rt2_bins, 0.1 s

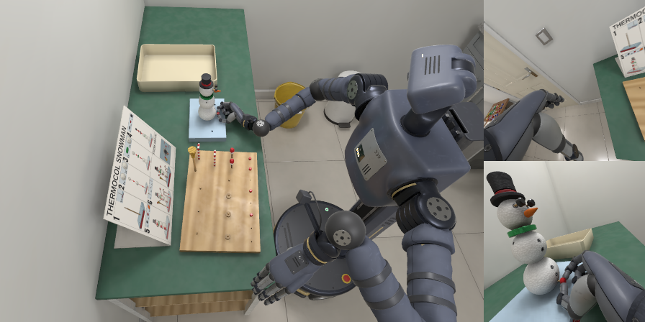R 549 -452 39, 88 -15 -45, -1 -96 29, 1, tips 17 34 106, 19 56 108, 7 44 67, -10 41 60, -22 40 54. L 462 315 349, 0 0 -100, -92 -38 0, 96, tips 15 12 123, 21 -106 124, 4 -106 125, -13 -107 122, -28 -104 102. Base. Camera 619 469 1090, -12 -53 -84, -99 11 7

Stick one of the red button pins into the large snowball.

0 128 128 128 128 128 128 255 128 128 128 128 128 128 128 128 128 128 128 128 128 128 128 128 128 128 128 128 128 0 128 128 128 128 128 128 128 128 128 128 128 128 128 128 128 128 128 128
